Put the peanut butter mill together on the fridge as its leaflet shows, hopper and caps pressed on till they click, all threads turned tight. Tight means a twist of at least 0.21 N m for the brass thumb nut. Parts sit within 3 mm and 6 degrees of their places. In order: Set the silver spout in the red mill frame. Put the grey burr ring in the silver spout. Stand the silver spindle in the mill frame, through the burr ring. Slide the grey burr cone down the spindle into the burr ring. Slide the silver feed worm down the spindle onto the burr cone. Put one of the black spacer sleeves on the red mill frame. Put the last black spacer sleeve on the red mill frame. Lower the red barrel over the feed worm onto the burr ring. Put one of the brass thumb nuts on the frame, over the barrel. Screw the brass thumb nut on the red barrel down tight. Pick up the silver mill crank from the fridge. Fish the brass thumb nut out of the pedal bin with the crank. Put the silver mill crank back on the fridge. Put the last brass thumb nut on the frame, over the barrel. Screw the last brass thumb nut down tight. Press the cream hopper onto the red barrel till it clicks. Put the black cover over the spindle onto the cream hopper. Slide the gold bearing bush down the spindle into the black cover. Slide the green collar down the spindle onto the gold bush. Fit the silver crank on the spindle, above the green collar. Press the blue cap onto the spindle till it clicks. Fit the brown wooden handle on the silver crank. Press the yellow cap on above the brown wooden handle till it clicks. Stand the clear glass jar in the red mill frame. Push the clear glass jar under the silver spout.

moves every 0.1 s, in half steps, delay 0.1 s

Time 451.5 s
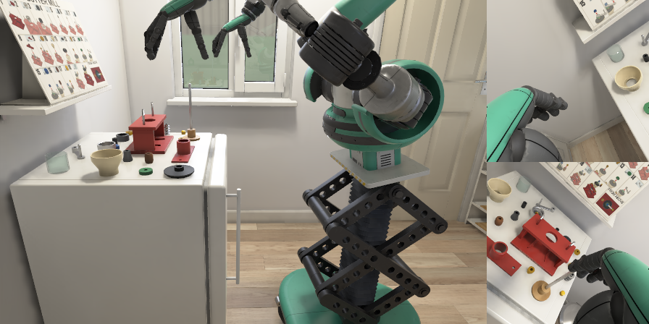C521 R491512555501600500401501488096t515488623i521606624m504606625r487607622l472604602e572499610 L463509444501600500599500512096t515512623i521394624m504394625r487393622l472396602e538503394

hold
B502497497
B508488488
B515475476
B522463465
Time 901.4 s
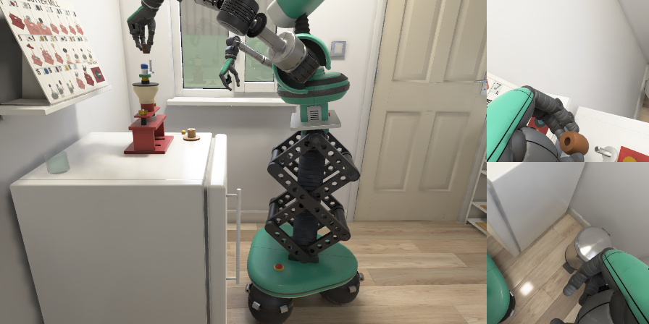C521 R490554666548587492415544471017t515524624i515570625m507543574r490541566l479539560e556537710 L413507558497600495577499436018t515471624i524436625m506439625r490457556l478458551e496482495

L523526510497500502500
L519526508
L507514502498500501500
L497508500
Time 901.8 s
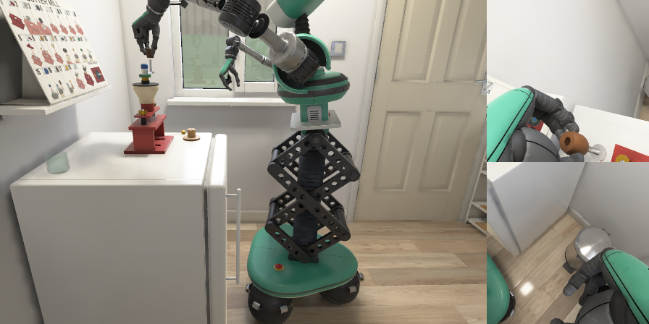C521 R490554666548587492415544471017t515524624i515570625m507543574r490541566l479539560e556537710 L416512559496600493577499436018t515471624i524436625m506439625r490457556l478458551e497483492

L496508501
L497508500
L500512500
L498528497
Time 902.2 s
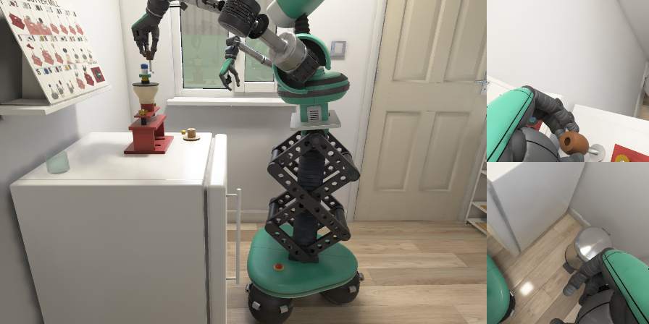C521 R490554666548587492415544471017t515524624i515570625m507543574r490541566l479539560e556537710 L415513559496600493577499436018t515471624i524436625m506439625r490457556l478458551e497484492

L495546497499500498500
L495550497
L496540498
L499522498
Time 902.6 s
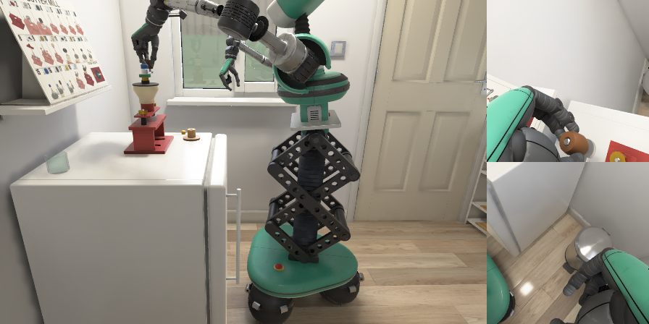C521 R490554666548587492415544471017t515524624i515570625m507543574r490541566l479539560e556537710 L414522559497600493577498436018t515471624i524436625m506439625r490457556l478458551e496486491

hold
hold
hold
hold
Lt501493498i499504499m500504498
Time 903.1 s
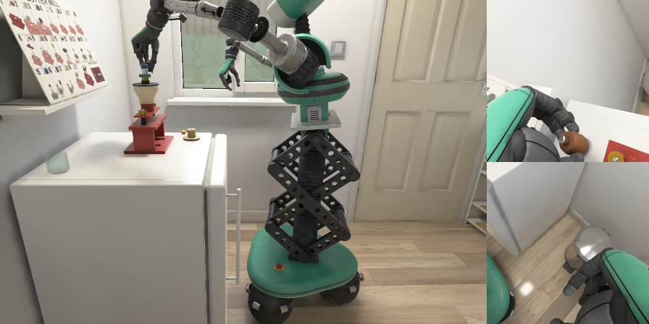C521 R490554666548587492415544471017t515524624i515570625m507543574r490541566l479539560e556537710 L414523559496600493577498436018t515471624i524436625m506439625r490457556l478458551e496486491

Lt499500500i500501500m500501500
Lt500501500i500499500m500499500
Lt500501500i500498500m500498500
Lt500502500i500497500m500497500
Lt500502500i500497500m500497500
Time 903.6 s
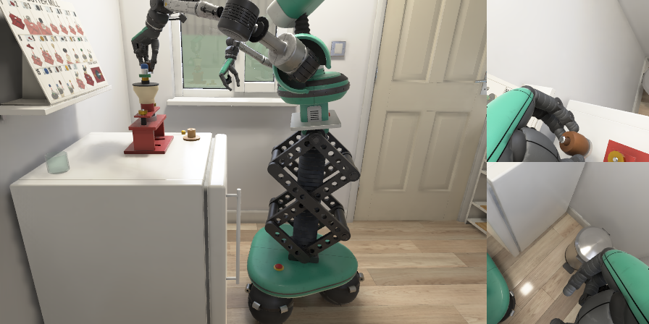C521 R490554666548587492415544471017t515524624i515570625m507543574r490541566l479539560e556537710 L414523559497600493577498436023t515473624i524434625m505437625r490457556l478458551e496486491

L500498500t500507500i500493500m500491500r500502504l500502503
L500494500t500505500r500501503l500501503
L500476500i500496500m501493500r500502507l501503504
L501456502l501501505
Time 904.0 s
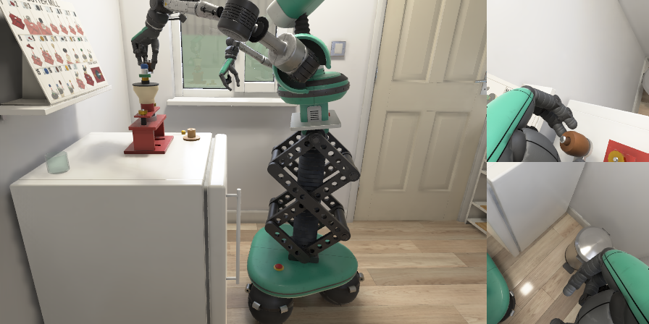C521 R490554666548587492415544471017t515524624i515570625m507543574r490541566l479539560e556537710 L414522559497600493577498436036t514479624i524427625m506428625r490458560l478459554e496486491

L511446507r500500504l500500503
L521450514r500500502l500500503
L541474526502498499500r500500502l501501502
L557500536502496499500l501501503e514496486
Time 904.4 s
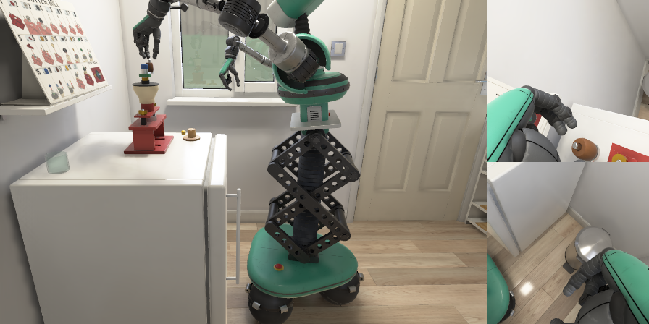C521 R490554666548587492415544471017t515524624i515570625m507543574r490541566l479539560e556537710 L418513561497600493577498436037t514479624i524427625m506427625r490459564l478461558e498482492

L568534541502496499500r500500502
L569558542502496499500r500501501l500500501
L557584536503496498500
L542596528503496498500
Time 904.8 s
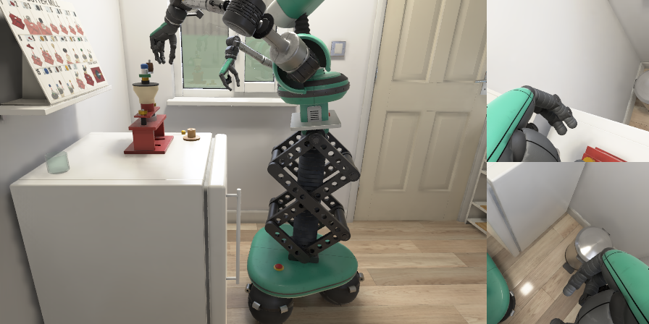C521 R490554666548587492415544471017t515524624i515570625m507543574r490541566l479539560e556537710 L431523570497600494579499439037t514479624i524427625m506427625r490460566l479461560e500483488

L525606519503496498500
L514610514503496498500e487530493
L507612512504496499500
L504610515504496499500
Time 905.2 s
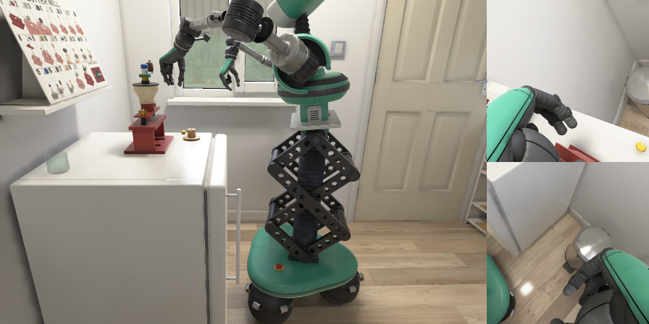C521 R490554666548587492415544471017t515524624i515570625m507543574r490541566l479539560e557536710 L435545573499600497581499441037t514479624i524427625m506427625r490460566l479461560e498489487

L506610518
L507610522502496499500
L510608523502496499500e467534523
L513604526503496500500
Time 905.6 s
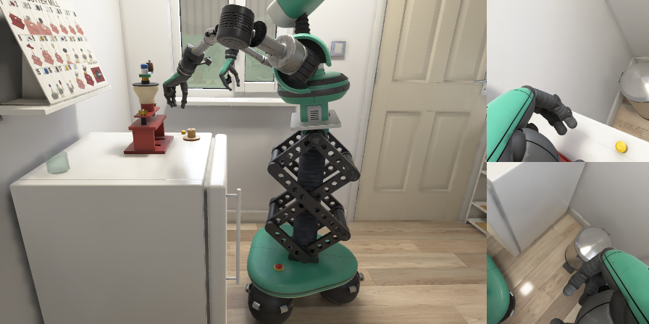C521 R490554666548587492415544471017t515524624i515570625m507543574r490541566l479539560e557536710 L436567577500600498582499443037t514479624i524427625m506427625r490460566l479461560e493494491

L514594524503496500500
L513578523503496500500
L508548514
hold
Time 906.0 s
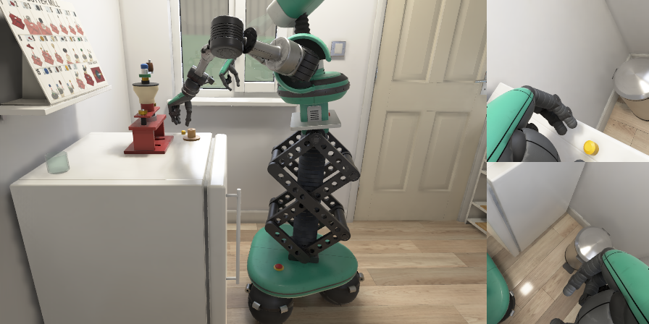C521 R490554666548587492415544471017t515524624i515570625m507543574r490541566l479539560e557536710 L439583582500600499583499445037t514479624i524427625m506427625r490460566l479461560e488499495

hold
hold
hold
hold
L500498500
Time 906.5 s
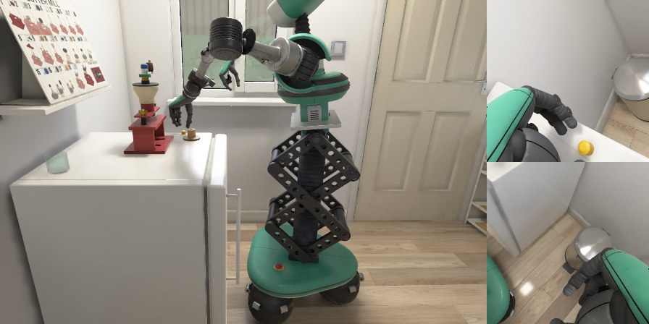C521 R490554666548587492415544471017t515524624i515570625m507543574r490541566l479539560e557536710 L439583582500600500583500445037t514479624i524427625m506427625r490460566l479461560e488500495

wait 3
L500512500t501496500i500504500m500504500
L501526502502500499500t501495499i499501500m500502499l500500499e495504507
L501538502t500498500m500501500l501500500e492502512
L500536500t500499500i499500500m500501500e490504516
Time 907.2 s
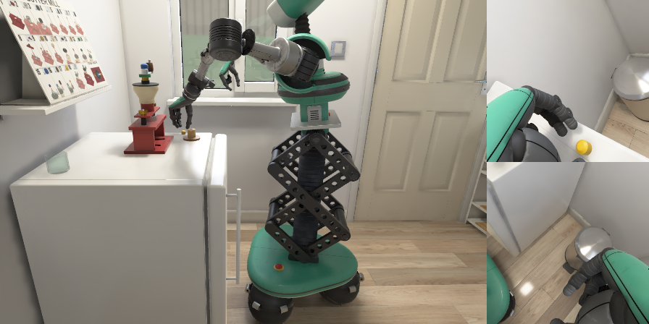C521 R490555666548587492415544471017t515524624i515570625m507543574r490541566l479539560e556537710 L439588582501600500583500445031t515475624i523429625m506429624r490460566l479461559e486500497

L500522500t500494499i500503500m500503500r500499499l500500499
Lt500501500i501500500m500499500r500499500l500499500
Lt500495499i500502500m500502500r500500499l500500499
Lt500503501m500500501r500500501l500500501
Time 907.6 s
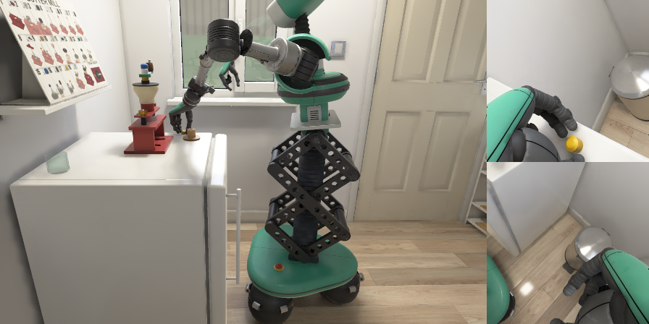C521 R490554666548587492415544471017t515524624i515570625m507543574r490541566l479539560e556537710 L439590582500600500583500445027t515473624i524430625m506431625r490460565l479461559e486501498

Lt500497500m500502500l500501500
Lt500499501i500503501m500503501l500500501
Lt500496500i500503500m500505500
Li500504500m500505500
Lt500496500i500506500m500506500
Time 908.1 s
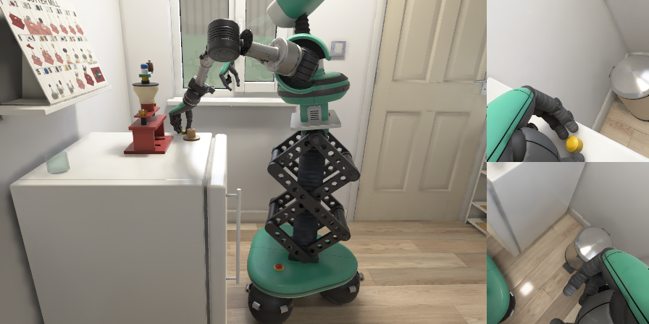C521 R490554666548587492415544471017t515524624i515570625m507543574r490541566l479539560e556537710 L439590582500600500583500445020t515470624i523434625m506435625r490460566l479461560e486501498

Lm500505500
Lt500497500i500505500m500505500
Lt500496500i500506500m500505500
Lt500501500i500506500m500501500
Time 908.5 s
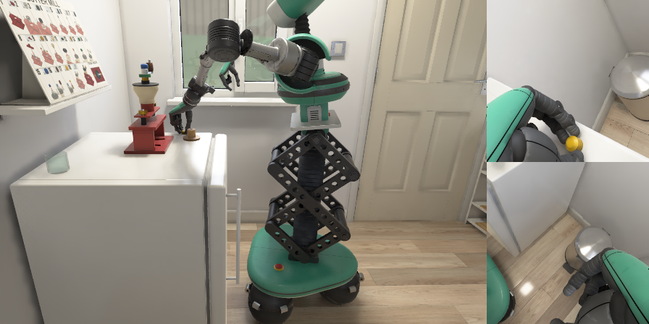C521 R490554666548587492415544471017t515524624i515570625m507543574r490541566l479539560e556537710 L439590582500600500583500445012t515468625i524441626m507441626r490460566l479461560e486501498

Lt500499500i500501500m500501500
Lt501492497i500502498m500504498r500500499l500500499
Lt502484495i499504497m499507497r500500497l501500497
Lt502483495i499506498
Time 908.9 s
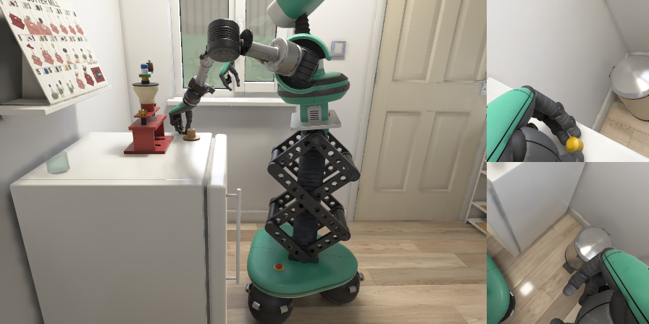C521 R490554666548587492415544471017t515524624i515570625m507543574r490541566l479539560e556537710 L439590582501600500583500445011t515467624i524441625m506442625r490460565l479461559e486501498

L500496500t501486496i499507498m499507497r500500497
L500492500r500500497l501500497
L500488500i498509497
L500484500t501487496r500500497
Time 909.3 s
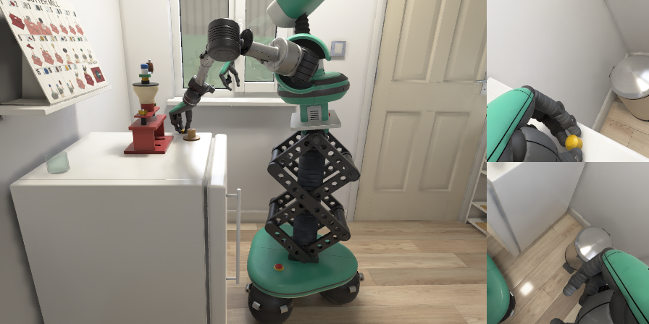C521 R490554666548587492415544471017t515524624i515570625m507543574r490541566l479539560e556537710 L439589582501600500583500445009t515465624i524441625m506443625r490460561l479461555e486500498

L500484500m500507497r500500497l500500498
Lt502486495l500500498
Lr500499497l500499498
Lt502485495i498509497
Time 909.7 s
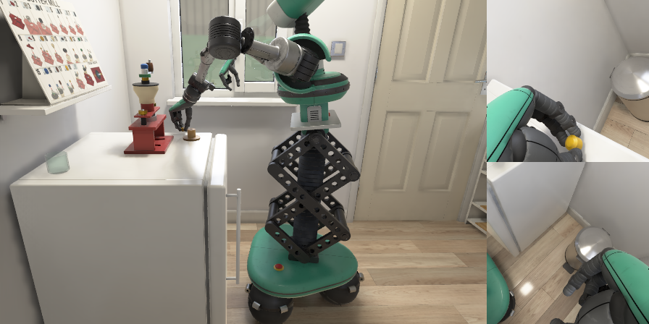C521 R490554666548587492415544471017t515524624i515570625m507543574r490541566l479539560e556537710 L439587582500600500583500445009t515465624i524441625m506443625r490460559l479461553e487499497

hold
L500494497r499499499l500499499
L506470488
L511440478498502501500
L516412469t502486495r500499499l500499499
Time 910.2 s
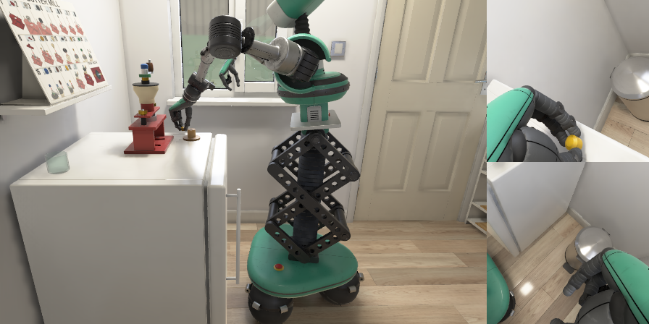C521 R490554666548587491415544471017t515524624i515570625m507543574r490541566l479539560e556537710 L439584580500600500583500445008t515465624i524441625m506443625r490458557l479459552e489496494

L520396464498502501500
L517388461498502501500e556470448
L515386460e556480448
L510386461499504498500
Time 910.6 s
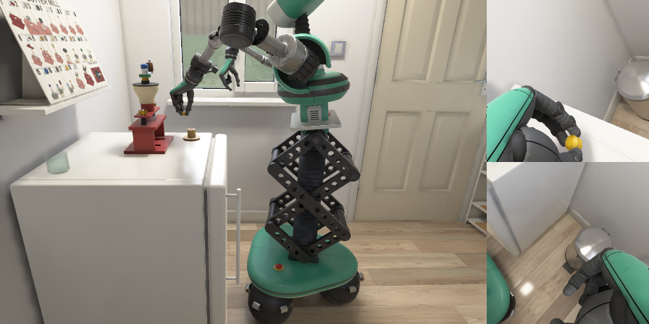C521 R490554666548587491415544471017t515524624i515570625m507543574r490541566l479539560e557536710 L443563573498600499583501444008t515465624i524441625m506443625r490458556l478458551e500490484

L506386462499504498500
L499384463497504500500
L490384465
L478384469498502501500
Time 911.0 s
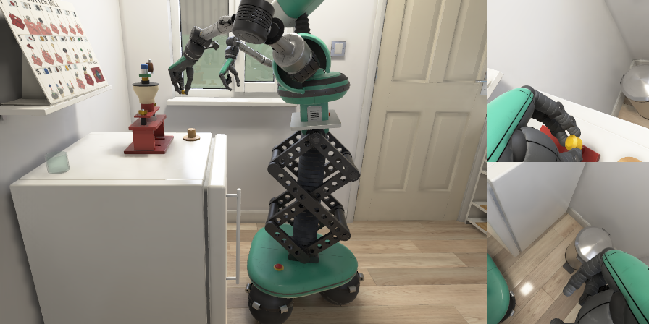C521 R490554666548587491415544471017t515524624i515570625m507543574r490541566l479539560e557536710 L443541565498600499581501442008t515465624i524441625m506443625r490458556l478458551e508487478

L465388472498504501500e503484508
L446398477
L427412482
L410430490497502500500
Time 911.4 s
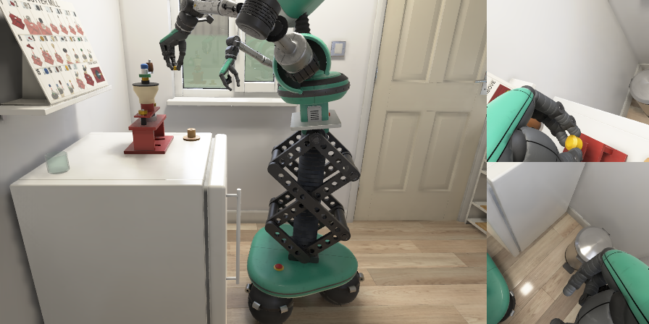C521 R490554666548587492415544471017t515524624i515570625m507543574r490541566l479539560e557536710 L435519560498600498580501440008t515465624i524441625m506443625r490458556l478458551e507483482

L401450494498502501500
L409472498498502501500
L428488496
L459496497
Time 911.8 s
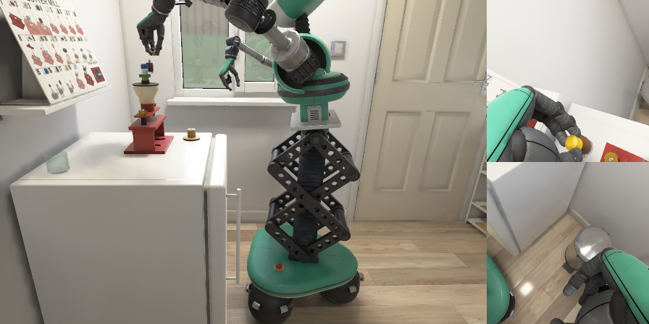C521 R490554666548587492415544471017t515524624i515570625m507543574r490541566l479539560e557536710 L415510559498600497579500439008t515465624i524441625m506443625r490458556l478458551e499480493

hold
Li498510496r500499500
hold
L500500500501500502500
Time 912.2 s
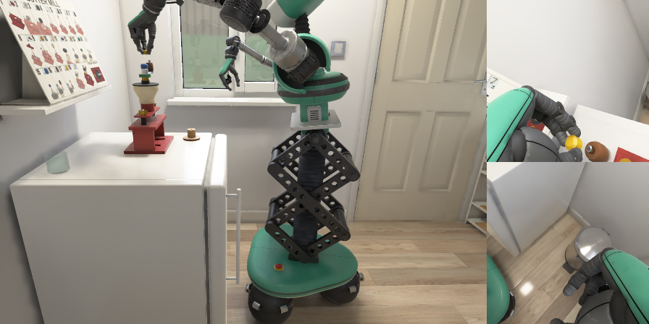C521 R490554666548587492415544471017t515524624i515570625m507543574r490541566l479539560e557536710 L413510559497600497579500439008t515466624i524442625m506443625r490457556l478458551e498480494

hold
hold
L510510503498500501500
L519522505
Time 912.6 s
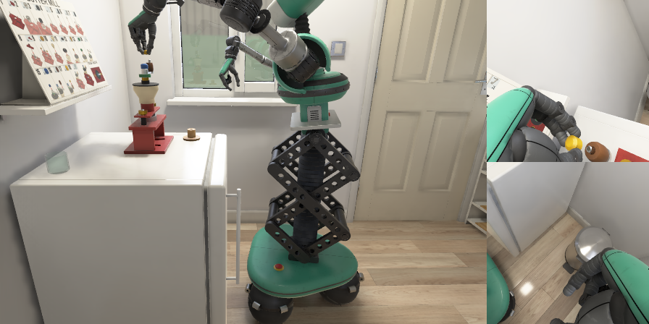C521 R490554666548587492415544471017t515524624i515570625m507543574r490541566l479539560e557536710 L413510559497600497579501439008t515466624i524442625m506443625r490457556l478458551e498480494

L514522504
L503514500497500500500
L496510498
L494510499
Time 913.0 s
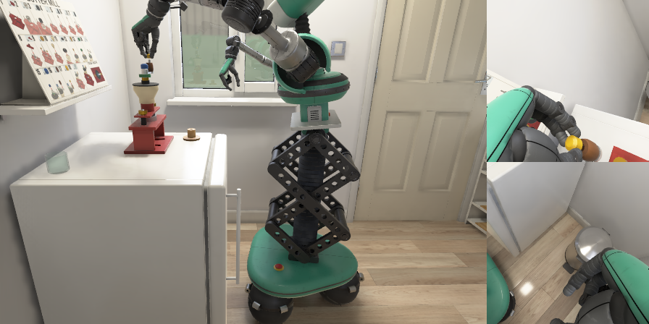C521 R490554666548587492415544471017t515524624i515570625m507543574r490541566l479539560e557536710 L415514559496600496579500439008t515466624i524442625m506443625r490457556l478458551e499480492

L497508500
L500508500
L503514498
L502522496
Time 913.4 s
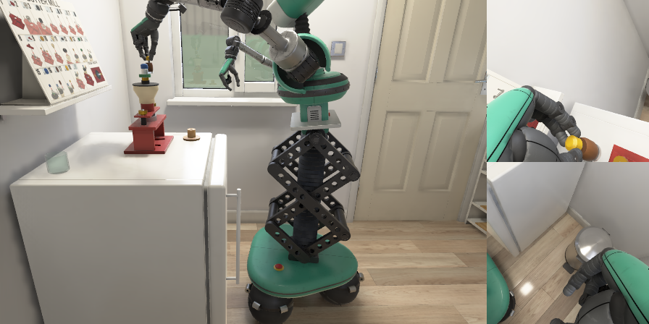C521 R490554666548587492415544471017t515524624i515570625m507543574r490541566l479539560e557536710 L414517559497600495579500439008t515466624i524442625m506443625r490457556l478458551e499481492

L502524493
L501528492
L499528493
L498526491
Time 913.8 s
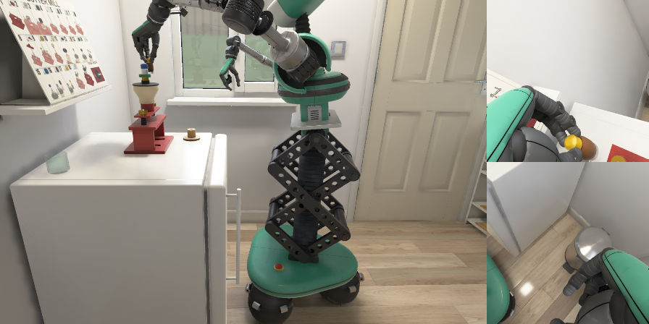C521 R491554666548587491415544471017t515524624i515570625m507543574r490541566l479539560e557536710 L415518559495600496579502439008t515465623i524442625m506443624r490457556l478458551e499482491

Lt502485495i498507498m500506498
hold
hold
L498512494
L496500498
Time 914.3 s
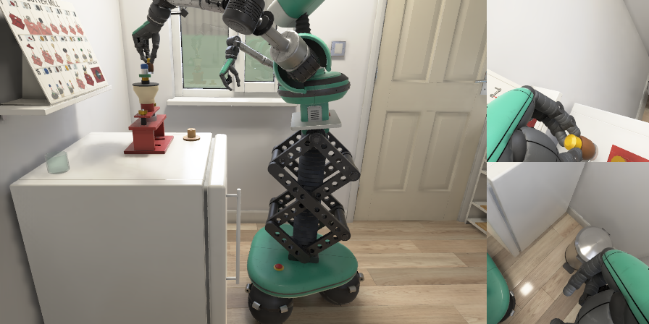C521 R491554666548587491415544471017t515524624i515570625m507543574r490541566l479539560e557536710 L415518559495600496579502439008t515465623i523441625m506443624r490457556l478458551e499482491

L497492500
L498488501
hold
L503492500
